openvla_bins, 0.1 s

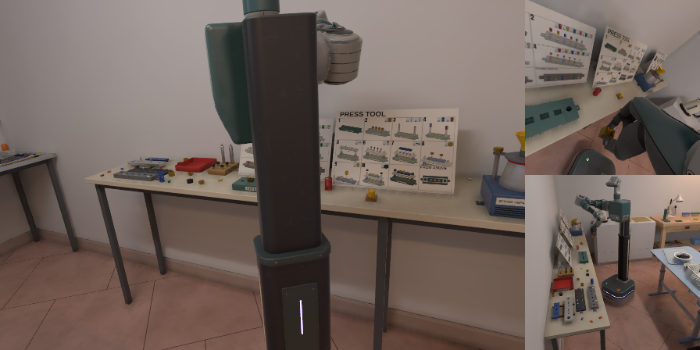R 13 -107 1075, 8 95 32, 98 -13 13, 6, tips 15 32 124, 16 60 126, 7 45 63, -10 43 56, -22 41 51. Base. Camera 457, -8 -95 -31

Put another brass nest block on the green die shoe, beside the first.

125 129 141 127 114 123 0 128 128 128 128 128 128 128 128 128 128 128 128 128 128 128 128 128 128
